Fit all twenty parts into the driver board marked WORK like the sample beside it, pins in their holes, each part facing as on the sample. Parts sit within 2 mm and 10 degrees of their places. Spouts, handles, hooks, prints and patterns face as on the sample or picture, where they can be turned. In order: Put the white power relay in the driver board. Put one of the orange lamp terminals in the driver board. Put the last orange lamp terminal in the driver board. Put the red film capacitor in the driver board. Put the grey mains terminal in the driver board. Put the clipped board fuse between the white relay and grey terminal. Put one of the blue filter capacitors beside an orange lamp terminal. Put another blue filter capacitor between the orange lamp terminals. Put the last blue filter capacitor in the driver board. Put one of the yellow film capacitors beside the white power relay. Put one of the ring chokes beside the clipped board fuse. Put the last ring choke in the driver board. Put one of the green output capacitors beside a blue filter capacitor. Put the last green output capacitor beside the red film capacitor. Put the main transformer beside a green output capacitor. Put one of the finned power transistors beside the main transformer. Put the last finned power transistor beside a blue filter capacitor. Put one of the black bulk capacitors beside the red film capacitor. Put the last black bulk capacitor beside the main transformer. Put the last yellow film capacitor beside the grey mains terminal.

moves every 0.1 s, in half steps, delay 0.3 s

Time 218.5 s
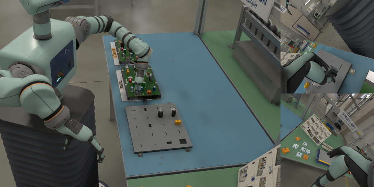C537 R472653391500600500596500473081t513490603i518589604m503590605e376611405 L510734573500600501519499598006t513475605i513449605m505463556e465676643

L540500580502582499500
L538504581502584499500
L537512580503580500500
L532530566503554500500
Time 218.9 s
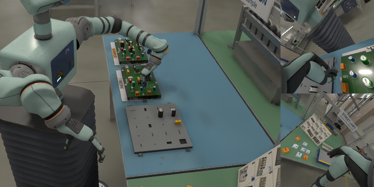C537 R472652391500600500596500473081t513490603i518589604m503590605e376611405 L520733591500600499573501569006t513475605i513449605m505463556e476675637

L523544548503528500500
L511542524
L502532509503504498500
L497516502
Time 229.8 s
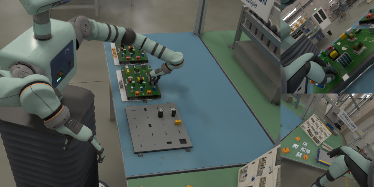C537 R472653391500600500596500473081t513490603i518589604m503590605e376611405 L530748610489599511598509516006t513474604i513449605m505463554e493682619

L500498500
hold
hold
L497500500
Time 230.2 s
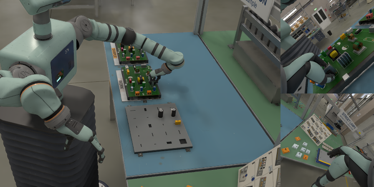C537 R472653391500600500596500473081t513490603i518589604m503590605e376611405 L530748610489599511598509516006t513474604i513449606m505463554e493682619

hold
L497500500
hold
L496502501
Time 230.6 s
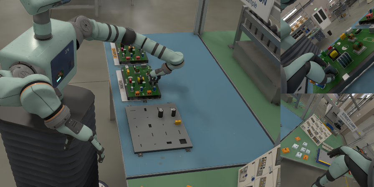C537 R472652391500600500596500473081t513490603i518589604m503590605e376611405 L530748610489599511598509516006t513474604i513449605m505463555e493682619

hold
L498502501
hold
hold
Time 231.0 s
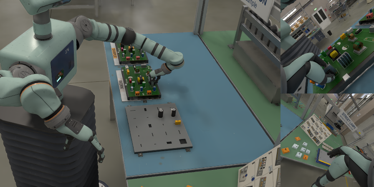C537 R472652391500600500596500473081t513490603i518589604m503590605e376611405 L530749610489599511598509516006t513475604i513449605m505463555e493682620

L500498500
L500496500
L498496501493506500500
L500496503487512502500
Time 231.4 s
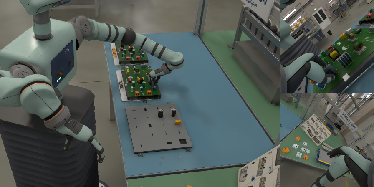C537 R472653391500600500596500473081t513490603i518589604m503590605e376611405 L530749610489599511598509516006t513475604i513449605m505463555e493682620

L500498503490508503500
L497500500496504501500
L497500500
L498502501
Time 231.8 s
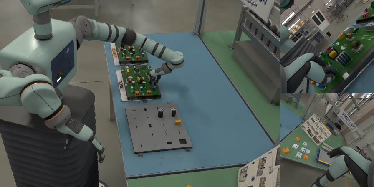C537 R472652391500600500596500473081t513490603i518589604m503590605e376611405 L530748610488599506599511511006t513475604i513449605m505463555e493682620

hold
hold
hold
L498500501497498500500
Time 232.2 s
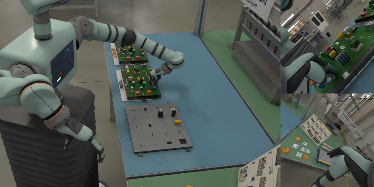C537 R472652391500600500596500473081t513490603i518589604m503590605e376611405 L530749610488599505599511510006t513475604i513449605m505463555e493683619

L498500501494496499500
L497500502494494499500
L497500502496492498500
L497500502496492498500
L496500501497494500500
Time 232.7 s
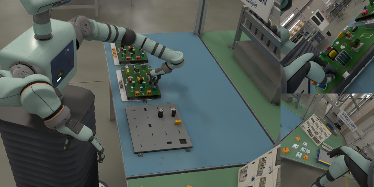C537 R472652391500600500596500473081t513490603i518589604m503590605e376611405 L530749610489599503599511511006t513475604i513449605m505463555e493683619

L496500501500496500500
L496500501500496500500
L498498501
hold
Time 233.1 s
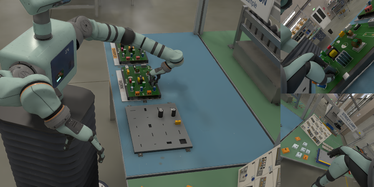C537 R472652391500600500596500473081t513490603i518589604m503590605e376611405 L530749610489599500598510516006t513475604i513449605m505463555e492683621

hold
hold
L497500500503500500500
L499502498506500501500
L499502498506500501500
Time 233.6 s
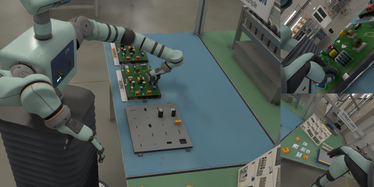C537 R472652391500600500596500473081t513490603i518589604m503590605e376611405 L530749610489599500598511517006t513475604i513449605m505463555e491683621

L499502498504500499500
L497500500
hold
hold
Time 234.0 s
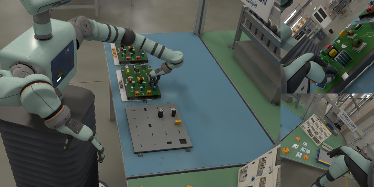C537 R472652391500600500596500473081t513490603i518589604m503590605e376611405 L530750610489599503598511518006t513475604i513449605m505463555e492683620

Lt501495499i501504499
Lt500498500i500501500
Lt500501500i500499500
Lt500501500i500499500
Lt500502500i500498500
Lt500503500i500497500
Lt500506500i500493500m500500501
Li500493500m500500505
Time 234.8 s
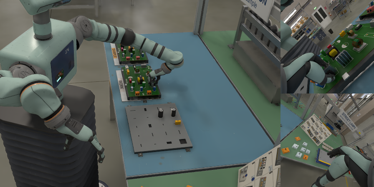C537 R472652391500600500596500473081t513490603i518589604m503590605e376611405 L530750610489599504598510518008t513476605i513448606m505463554e492683620

Lt500503500
Lm500500505
Lm500500505
Lm500500506
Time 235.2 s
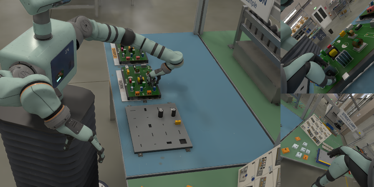C537 R472652391500600500596500473081t513490603i518589604m503590605e376611405 L530750610489599504598510518017t513481605i513441606m505463556e492683620

L498500501m500499506
L497490502m499499507
L496474501m499499508
L498450501m500499504e504458519
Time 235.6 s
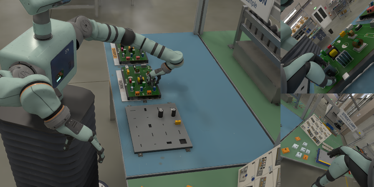C537 R472653391500600500596500473081t513490603i518589604m503590605e376611405 L530749610489599504598510518017t513482605i513440606m506464559e492683620

L499436496500498500500m500500499e508442521
L502452466500486500500m500500497
L506476435499472498500t500502500i500498500m500500497
L512490416498452497500t500503500
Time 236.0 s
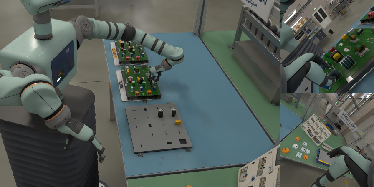C537 R472652391500600500596500473081t513490603i518589604m503590605e376611405 L530742610490599504598510518018t513482605i513439606m505463566e492678623

L513496408498434494500
L512498403500428493500m500501499
L512496403500426493500
L512496403500426493500
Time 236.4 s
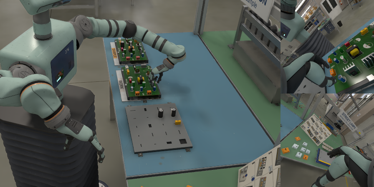C537 R472653391500600500596500473081t513490603i518589604m503590605e376611405 L532737595491600501590508544021t513483605i513438606m505463563e493674623

L513498400500426493500
L514502402502428493500
L512504406502432493500
L510510420501448494500
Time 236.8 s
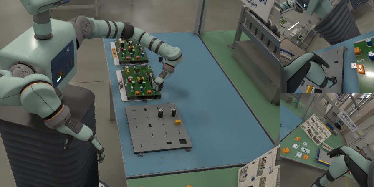C537 R472652391500600500596500473081t513490603i518589604m503590605e376611405 L535737574496600499554503584021t513484605i513438606m505464562e491677625

L509516438500468497500
L504518462499484498500
L501516482
L499510496
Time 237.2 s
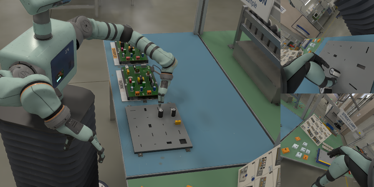C537 R472652391500600500596500473081t513490603i518589604m503590605e376611405 L538739555499600501513499599021t513484605i513438606m505464562e490680624

hold
L498498501
hold
hold
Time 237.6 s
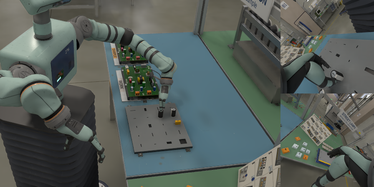C537 R472652391500600500596500473081t513490603i518589604m503590605e376611405 L539743551500600500509500600021t513484605i513438606m505464562e491684621

L498508501
L497520500
L497526500
L498526501
L498520501
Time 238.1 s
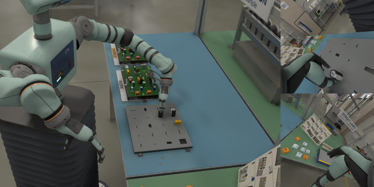C537 R472652391500600500596500473081t513490603i518589604m503590605e376611405 L539744551500600500509500600021t513484605i513438606m505464562e490684621

L498512501t500496500i499504500
Lt500494500i499506500
L498500501i500507500
Lt500495500i500507500
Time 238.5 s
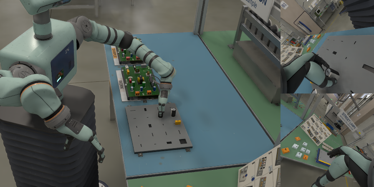C537 R472652391500600500596500473081t513490603i518589604m503590605e376611405 L538750551500600500509500600021t513484605i513438606m505464562e490687619

Lt500495500i501507500
Lt500499499i500504499
Lt501494499i501507498m500500499
Lt501493498m500500497
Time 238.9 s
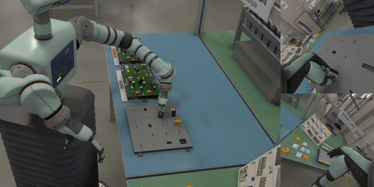C537 R472652391500600500596500473081t513490603i518589604m503590605e376611405 L538750551500600500509500600013t513479605i513444606m505464562e490688619

L500494500t501491498i501507498
L500480500m500500497
L497462502t500493499m500500497
L493440508i501508498
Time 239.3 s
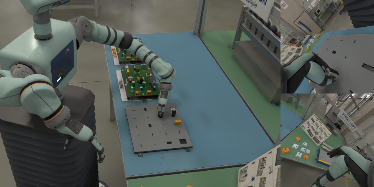C537 R472652391500600500596500473081t513490603i518589604m503590605e376611405 L539750551500600500509500600012t513479605i513446606m505464561e490688619

L489426518
L474432552m500500498e478442554
L455450586
L445472606
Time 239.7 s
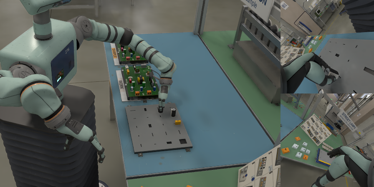C537 R472653391500600500596500473081t513490603i518589604m503590605e376611405 L538743551500600500509500600012t513479605i513446606m505464558e490684621

L441488614
L439496616
L439500616
L439500616
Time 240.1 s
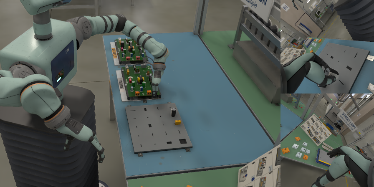C537 R472652391500600500596500473081t513490603i518589604m503590605e376611405 L528732570501600500509500600012t513479605i513446606m505464556e481671636

L441498614501498502500
L441498614
L441500614e458432507
L443506610e454470509
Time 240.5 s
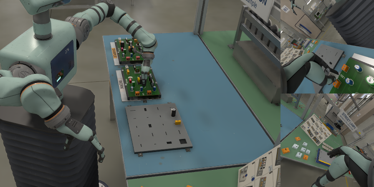C537 R472652391500600500596500473081t513490603i518589604m503590605e376611405 L516732595500600500508500600012t513479605i513446606m505464556e465656646

L447514602e436516518
L458528581e434552519
L471542554e457566512
L485540526e475556506
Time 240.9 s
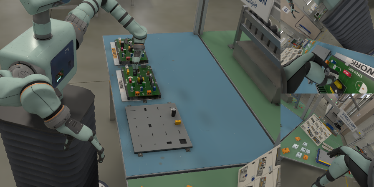C537 R472652391500600500596500473081t513490603i518589604m503590605e376611405 L503733619500600500508500600012t513479605i513446606m505464556e455643649

L495528506e490540500
L499514498
hold
hold
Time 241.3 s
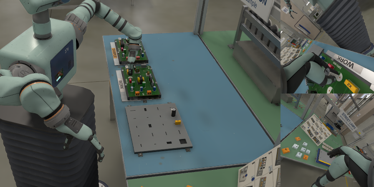C537 R472652392500600500596500473081t513490603i518589604m503590605e376611405 L498741629500600500508500600012t513479605i513446606m505464556e444655652

hold
L498502501500502500500
L498508501e494520499
L500506500e494524499
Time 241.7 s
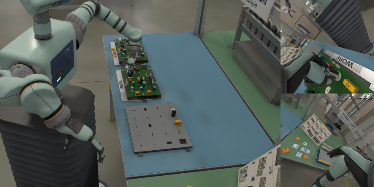C537 R472652391500600500596500473081t513490603i518589604m503590605e376611405 L498743629500600500508500600012t513479605i513446606m505464556e444658651

L502502499e492518499
L500502497e494510499
L499502498
L499502498
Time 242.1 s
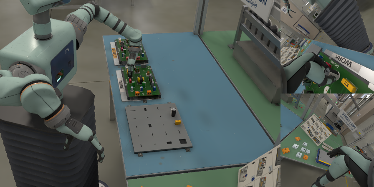C537 R472652392500600500596500473081t513490603i518589604m503590605e376611405 L498744629500600500509500600012t513479605i513446606m505464556e443661651

L499502498
L498504501
L498504501
hold
